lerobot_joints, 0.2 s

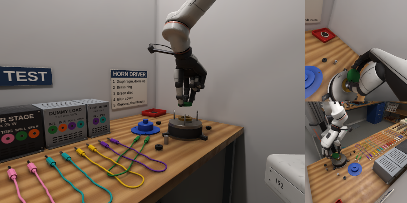R joints 47 8 117 -63 64 85, 315 -453 942, 0 -1 -100, -52 -85 1, 51, tips 21 31 177, 34 103 178, 9 103 177, -15 60 80, -31 59 72. Torso joints 465. Base. Camera 422 260 1038, 4 -99 -14, -100 -4 0
{"j1.pos": 46.8, "j2.pos": 7.7, "j3.pos": 116.5, "j4.pos": -63.3, "j5.pos": 63.8, "j6.pos": 84.9, "grip.pos": 38, "thumb_x.pos": 21.5, "thumb_y.pos": 30.6, "thumb_z.pos": 176.7, "index_x.pos": 33.6, "index_y.pos": 103.0, "index_z.pos": 178.2, "middle_x.pos": 9.2, "middle_y.pos": 103.5, "middle_z.pos": 177.4, "ring_x.pos": -14.6, "ring_y.pos": 60.5, "ring_z.pos": 79.5, "little_x.pos": -31.2, "little_y.pos": 59.2, "little_z.pos": 72.1, "t1.pos": 464.9, "forward.pos": 0.0, "left.pos": 0.0, "turn_left.pos": 0.0}

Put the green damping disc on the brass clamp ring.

{"j1.pos": 45.4, "j2.pos": 7.5, "j3.pos": 119.3, "j4.pos": -63.2, "j5.pos": 62.9, "j6.pos": 87.5, "grip.pos": 27, "thumb_x.pos": 22.3, "thumb_y.pos": 39.7, "thumb_z.pos": 175.4, "index_x.pos": 33.3, "index_y.pos": 99.0, "index_z.pos": 177.3, "middle_x.pos": 9.1, "middle_y.pos": 99.3, "middle_z.pos": 176.3, "ring_x.pos": -14.9, "ring_y.pos": 60.9, "ring_z.pos": 79.4, "little_x.pos": -30.6, "little_y.pos": 59.1, "little_z.pos": 72.0, "t1.pos": 464.9, "forward.pos": 0.0, "left.pos": 0.1, "turn_left.pos": 0.0}
